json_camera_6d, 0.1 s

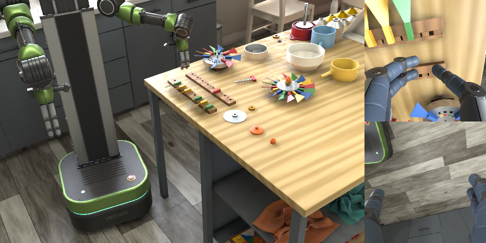R -435 -2 1401, 6 82 57, 35 52 -78, 126, tips 0 -75 146, 12 74 147, -12 74 147. L 4 -273 2017, 8 83 56, -30 -51 80, 20, tips 0 19 145, 12 -18 147, -12 -18 147. Base. Camera 1810, -6 -82 -56
{"right": {"position": [-0.435, -0.002, 1.401], "rotation": [0.935, -0.242, 0.260, 0.351, 0.515, -0.782], "gripper": 0.126, "thumb": [0.000, -0.075, 0.146], "index": [0.012, 0.074, 0.147], "middle": [-0.012, 0.074, 0.147]}, "left": {"position": [0.004, -0.273, 2.017], "rotation": [-0.950, 0.232, -0.210, -0.303, -0.513, 0.803], "gripper": 0.020, "thumb": [0.000, 0.019, 0.145], "index": [0.012, -0.018, 0.147], "middle": [-0.012, -0.018, 0.147]}, "base": [0.000, 0.000, 0.000]}

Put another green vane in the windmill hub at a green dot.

{"right": {"position": [-0.435, -0.002, 1.401], "rotation": [0.935, -0.242, 0.260, 0.351, 0.515, -0.782], "gripper": 0.126, "thumb": [0.000, -0.075, 0.146], "index": [0.012, 0.074, 0.147], "middle": [-0.012, 0.074, 0.147]}, "left": {"position": [-0.022, -0.243, 1.990], "rotation": [-0.876, 0.316, -0.364, -0.476, -0.447, 0.757], "gripper": 0.020, "thumb": [0.000, 0.019, 0.145], "index": [0.012, -0.018, 0.147], "middle": [-0.012, -0.018, 0.147]}, "base": [0.000, 0.000, 0.000]}
